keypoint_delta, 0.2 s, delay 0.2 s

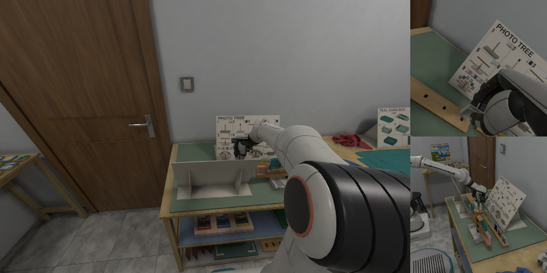R 198 522 599, 0 100 0, -9 0 100, 7, tips 22 52 176, 34 80 178, 9 81 177, -14 57 88, -29 56 79. Base. Camera 635, 0 53 85, 100 0 0

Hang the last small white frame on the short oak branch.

R544424516499500507501500493t501515495i498492497m500494497r499501495l500501496
